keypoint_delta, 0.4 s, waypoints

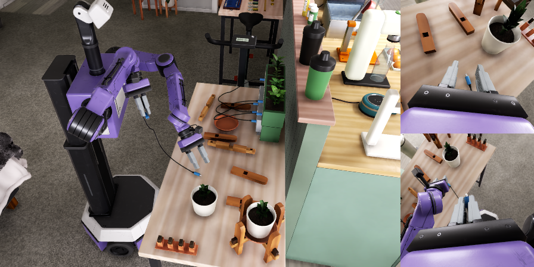R -219 795 983, 29 82 -49, -86 0 -51, 11. L -4 1007 910, 43 70 -57, -80 0 -60, 42. Base. Camera 1086, -1 68 73, 100 1 0

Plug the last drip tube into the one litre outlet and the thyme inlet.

R499499500491501494511501505 L500500500 B500500500
